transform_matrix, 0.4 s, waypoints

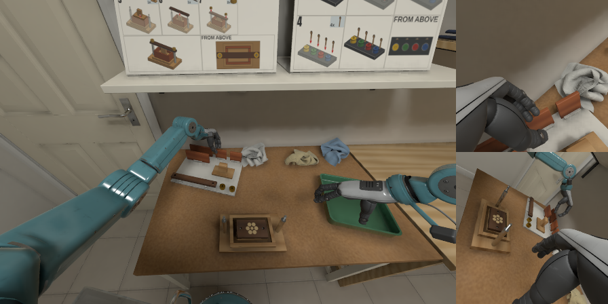R 413 -265 192, 0 0 -100, 42 91 0, 96, tips 15 -12 123, 21 106 124, 4 106 125. L 674 168 130, -2 -33 -95, -100 6 0, 25, tips 15 -27 125, 21 -67 126, 4 -67 126. Base. Head 11 43. Camera 146 15 617, 72 13 -68, 18 -98 0
right matrix: -0.907 0.422 -0.002 0.413 0.422 0.907 0.001 -0.265 0.002 0.000 -1.000 0.192; gripper: 0.096; thumb: 0.015 -0.012 0.123; index: 0.021 0.106 0.124; middle: 0.004 0.106 0.125
left matrix: -0.054 -0.998 -0.020 0.674 -0.944 0.058 -0.326 0.168 0.327 0.001 -0.945 0.130; gripper: 0.025; thumb: 0.015 -0.027 0.125; index: 0.021 -0.067 0.126; middle: 0.004 -0.067 0.126
base: 0.000 0.000 0.000
head: 0.184 0.753

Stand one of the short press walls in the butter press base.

right matrix: -0.907 0.422 -0.002 0.413 0.422 0.907 0.002 -0.265 0.002 0.001 -1.000 0.192
left matrix: -0.069 -0.997 -0.022 0.683 -0.937 0.072 -0.342 0.176 0.343 -0.004 -0.939 0.131; thumb: 0.015 -0.026 0.125; middle: 0.004 -0.068 0.125
